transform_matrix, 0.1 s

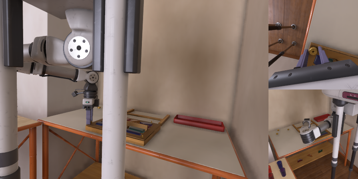R 500 158 49, 0 0 -100, 93 37 0, 34. Base. Camera -155 -274 297, 95 29 -10, 30 -95 6
matrix: -0.368 0.930 -0.001 0.500 0.930 0.368 -0.002 0.158 -0.001 -0.002 -1.000 0.049; gripper: 0.034
base: 0.000 0.000 0.000

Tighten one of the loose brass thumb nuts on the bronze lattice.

matrix: -0.471 0.882 -0.001 0.500 0.882 0.471 -0.002 0.158 -0.001 -0.002 -1.000 0.049; gripper: 0.000
